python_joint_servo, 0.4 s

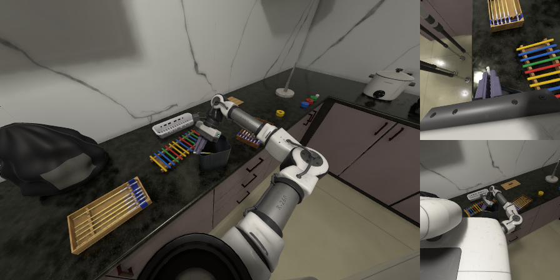R joints 67 90 -85 94 -50 97 -91, 671 -65 1023, -35 54 -77, 84 54 0, 5. Torso joints 680. Base. Head -14 43. Camera 251 -20 1477, 71 -17 -68, -24 -97 0
arm.servo_j([1.168, 1.571, -1.486, 1.641, -0.866, 1.700, -1.587])
arm.gripper.move(0.005)
torso.move(0.680)
base.move(0.000, 0.000, 0.000)
head.move(-0.239, 0.749)

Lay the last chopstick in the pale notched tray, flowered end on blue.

arm.servo_j([1.180, 1.659, -1.419, 1.770, -0.788, 1.651, -1.462])
arm.gripper.move(0.000)
torso.move(0.679)
